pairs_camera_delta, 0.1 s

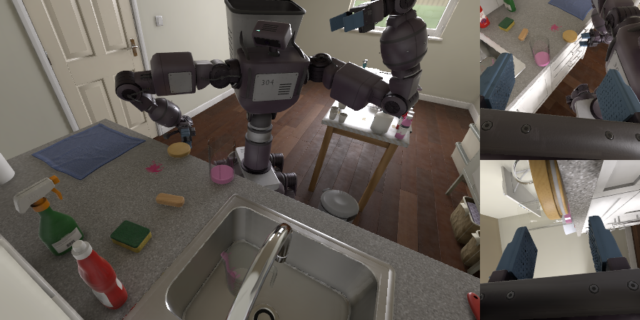R -255 -92 1105, 24 60 -77, -1 79 61, 60. L 311 -420 713, -94 32 14, -4 -50 87, 94. Camera 1532, 4 -79 -61

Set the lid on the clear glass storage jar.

R: position x=+0 y=+3 z=-3 rotation rx=+0.1 ry=-0.1 rz=-0.1 | L: position x=+0 y=+1 z=+0
